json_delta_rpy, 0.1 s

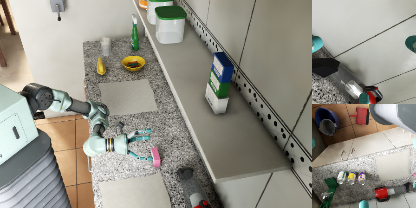R 302 -216 1501, 0 0 -100, 0 100 0, 142, tips 0 -82 147, 71 41 147, -71 41 147. L 462 407 1120, 78 63 0, -1 1 100, 126, tips 0 71 147, 61 -36 147, -62 -36 147. Camera 921 -308 2069, -39 65 -65, 85 53 3

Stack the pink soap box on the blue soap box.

{"left": {"position": {"x": -10.0, "y": 8.0, "z": -17.4}, "rotation": {"roll": 0.0, "pitch": 0.2, "yaw": -0.6}, "grip": 0.88}}
